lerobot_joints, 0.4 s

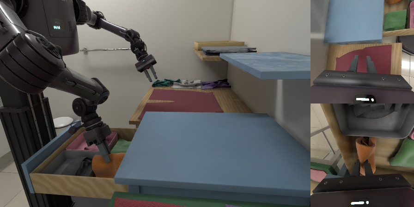R joints 53 30 -112 107 -67 -68 -17, 308 -138 100, 39 -20 -90, -6 97 -24, 12. L joints 92 102 -117 122 -35 4 9, 412 325 298, 45 -42 -79, -87 0 -50, 24. Torso joints 794. Base. Camera 574 -691 510, -14 93 -33, 99 14 -4
{"right_j1.pos": 53.0, "right_j2.pos": 30.0, "right_j3.pos": -112.0, "right_j4.pos": 107.4, "right_j5.pos": -66.7, "right_j6.pos": -67.6, "right_j7.pos": -17.4, "right_grip.pos": 11, "left_j1.pos": 92.1, "left_j2.pos": 101.8, "left_j3.pos": -116.5, "left_j4.pos": 122.2, "left_j5.pos": -34.9, "left_j6.pos": 3.9, "left_j7.pos": 8.7, "left_grip.pos": 22, "t1.pos": 793.6, "forward.pos": 0.0, "left.pos": 0.0, "turn_left.pos": 0.0}

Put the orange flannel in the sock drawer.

{"right_j1.pos": 46.5, "right_j2.pos": 22.1, "right_j3.pos": -106.9, "right_j4.pos": 96.0, "right_j5.pos": -74.2, "right_j6.pos": -69.6, "right_j7.pos": -13.4, "right_grip.pos": 8, "left_j1.pos": 92.1, "left_j2.pos": 101.8, "left_j3.pos": -116.5, "left_j4.pos": 122.2, "left_j5.pos": -34.9, "left_j6.pos": 3.9, "left_j7.pos": 8.7, "left_grip.pos": 22, "t1.pos": 793.6, "forward.pos": 0.0, "left.pos": 0.0, "turn_left.pos": 0.0}
